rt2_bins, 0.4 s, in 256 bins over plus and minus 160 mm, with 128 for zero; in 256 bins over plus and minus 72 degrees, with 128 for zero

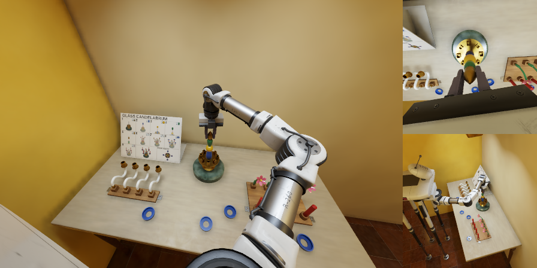R 762 189 1053, 0 0 -100, 39 -92 0, 27. Base. Camera 250 32 1482, 73 29 -62, 37 -93 0

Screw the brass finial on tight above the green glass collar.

0 128 128 126 128 128 128 254 128 128 128
